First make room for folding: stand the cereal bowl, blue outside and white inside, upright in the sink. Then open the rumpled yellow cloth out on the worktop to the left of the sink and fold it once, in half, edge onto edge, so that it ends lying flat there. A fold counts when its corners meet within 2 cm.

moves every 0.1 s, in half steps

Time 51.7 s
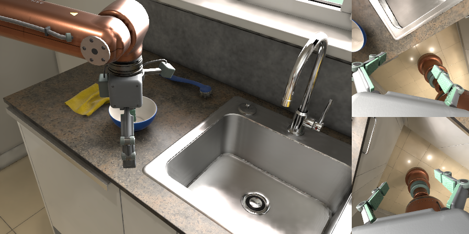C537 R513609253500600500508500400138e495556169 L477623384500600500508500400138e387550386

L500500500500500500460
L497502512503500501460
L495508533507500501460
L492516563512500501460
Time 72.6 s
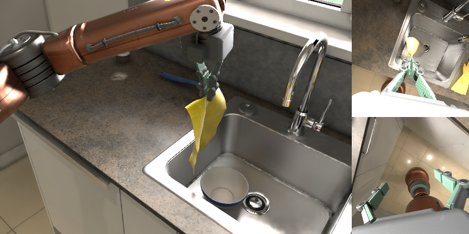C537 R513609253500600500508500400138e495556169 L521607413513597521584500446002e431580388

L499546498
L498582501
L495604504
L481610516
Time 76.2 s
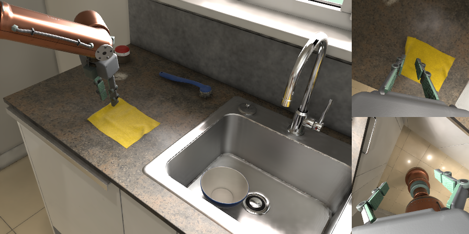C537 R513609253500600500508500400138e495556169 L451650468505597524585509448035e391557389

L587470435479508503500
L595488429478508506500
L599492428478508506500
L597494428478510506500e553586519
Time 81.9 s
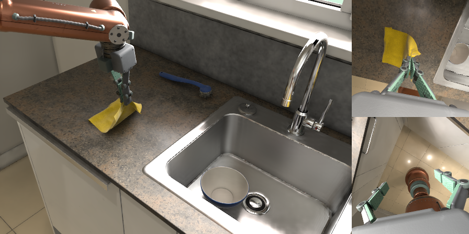C537 R513609253500600500508500400138e495556169 L465638453510599512579500438002e391555388

L503368474
L527378463501502502500
L557398451501504502500
L580416445
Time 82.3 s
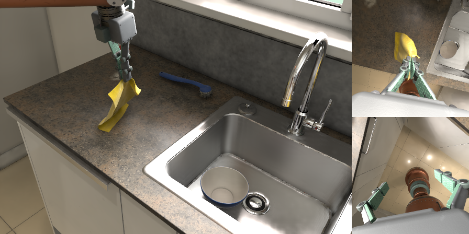C537 R513609253500600500508500400138e495556169 L469615447509599512578500437002e390551386

L591436444
L591446449
L594454450
L601454442500500500500
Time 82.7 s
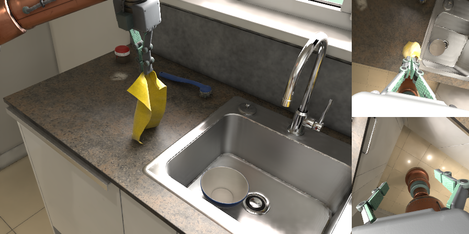C537 R513609254500600500509500400138e495556169 L484604438510599511577500437002e403572393

L610456433500502500500e629538488
L616462426e617504476
L615470425e601480471
L614480423502502499500e590472467
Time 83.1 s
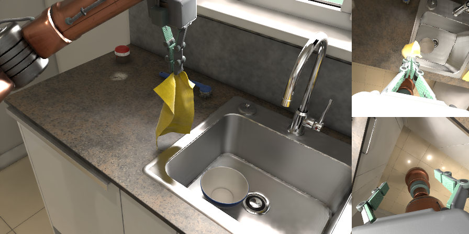C537 R513609253500600500508500400138e495556169 L504598426509599511577500436002e425576390

L602488430e573466468
L585494441e557468471
L557498460e533476480
L527500478
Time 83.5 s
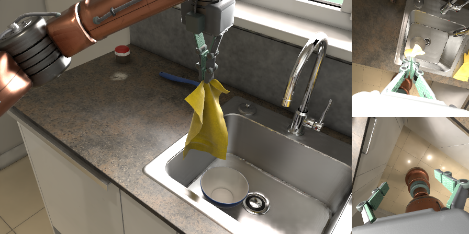C537 R513609253500600500508500400138e495556169 L520596414509599512576501435002e437570384

L508500494
hold
hold
hold
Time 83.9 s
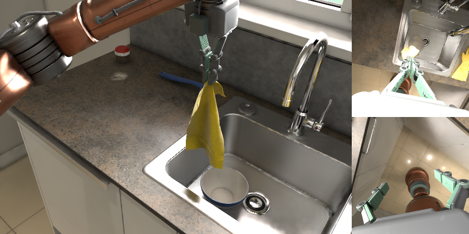C537 R513609253500600500509500400138e495556169 L521596414510599511576500435002e437570384

L499498498
hold
hold
hold
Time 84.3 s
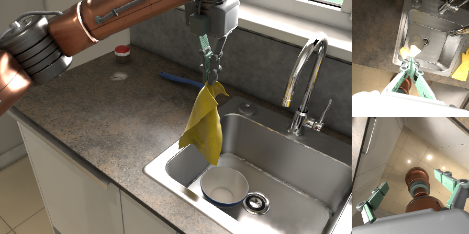C537 R513609253500600500508500400138e495556169 L521596414510599512576500435002e437570384

hold
hold
hold
hold
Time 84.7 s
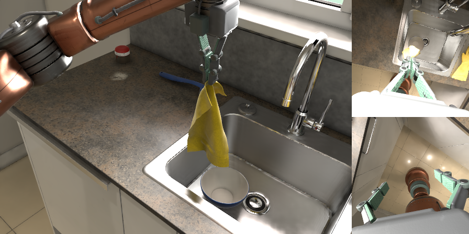C537 R513609253500600500508500400138e495556169 L521596414510599512576500435002e437570384

hold
hold
hold
hold
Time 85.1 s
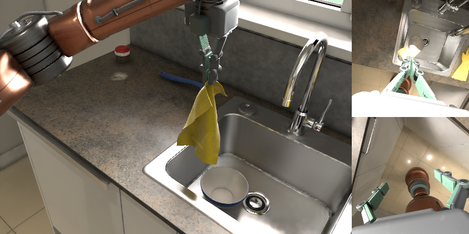C537 R513609253500600500508500400138e495556169 L521596414510599512576500435002e437570384

hold
hold
hold
hold
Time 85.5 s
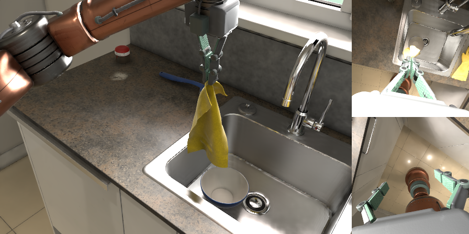C537 R513609253500600500508500400138e495556169 L521596414510599512576500435002e437570384

hold
hold
hold
hold
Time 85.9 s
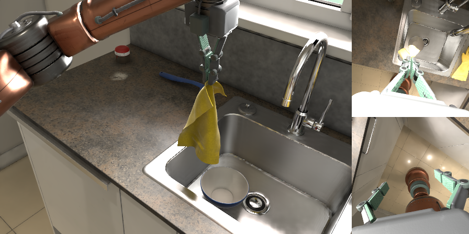C537 R513609253500600500508500400138e495556169 L521596414510599512576500435002e437570384

hold
hold
hold
hold
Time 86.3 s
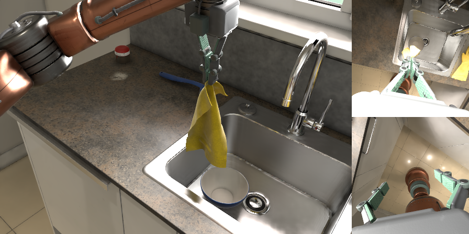C537 R513609253500600500508500400138e495556169 L521596414510599512576500435002e437570384

hold
hold
hold
hold
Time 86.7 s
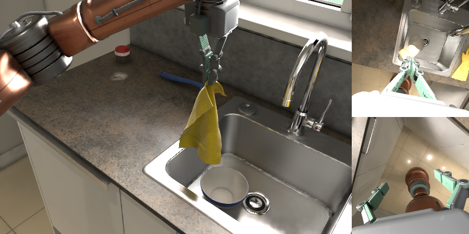C537 R513609253500600500508500400138e495556169 L521596414510599512576500435002e437570384

hold
hold
hold
hold
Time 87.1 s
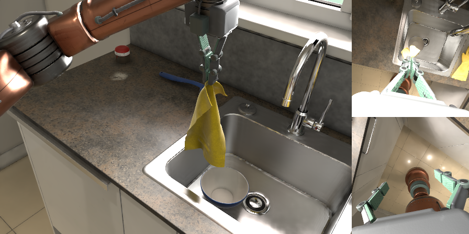C537 R513609253500600500508500400138e495556169 L521596414510599512576500435002e437570384

hold
hold
hold
hold
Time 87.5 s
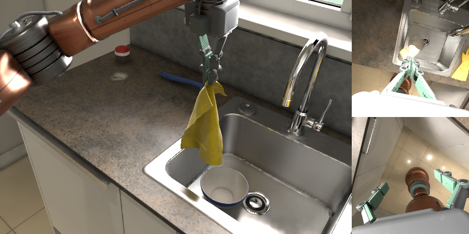C537 R513609253500600500508500400138e495556169 L521596414510599512576500435002e437570384

hold
hold
hold
hold
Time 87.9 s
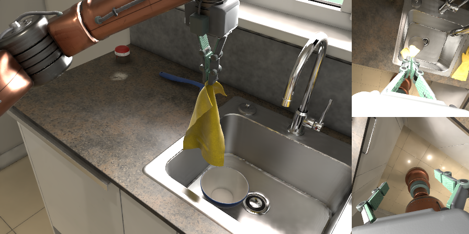C537 R513609253500600500508500400138e495556169 L521596414510599512576500435002e437570384

hold
hold
hold
hold
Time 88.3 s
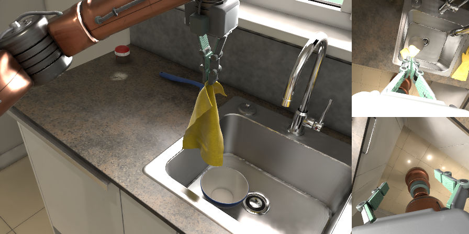C537 R513609253500600500508500400138e495556169 L521596414510599512576500435002e437570384

hold
hold
hold
hold
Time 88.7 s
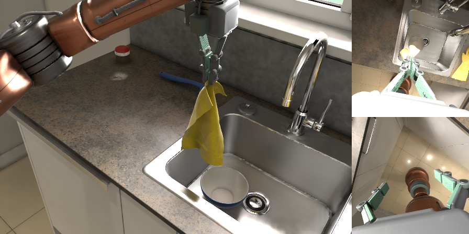C537 R513609253500600500508500400138e495556169 L521596414510599512576500435002e437570384

hold
hold
hold
hold
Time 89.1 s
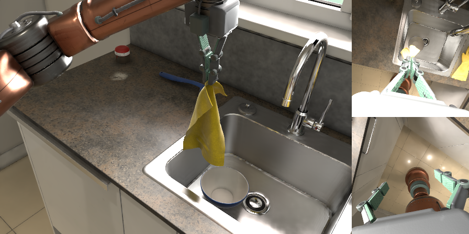C537 R513609253500600500508500400138e495556169 L521596414510599512576500435002e437570384

hold
hold
hold
hold
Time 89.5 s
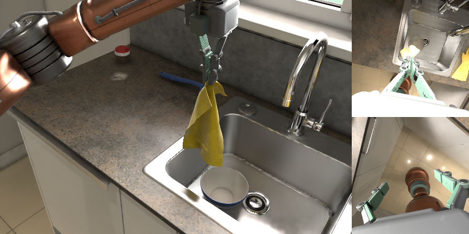C537 R513609253500600500508500400138e495556169 L521596414510599512576500435002e437570384

hold
hold
hold
hold
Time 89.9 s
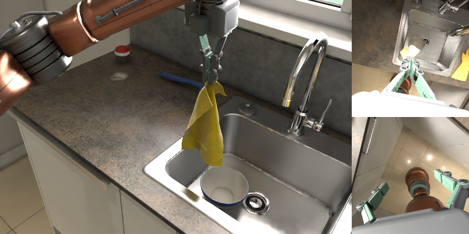C537 R513609253500600500508500400138e495556169 L521596414510599512576500435002e437570384

hold
hold
hold
hold
hold
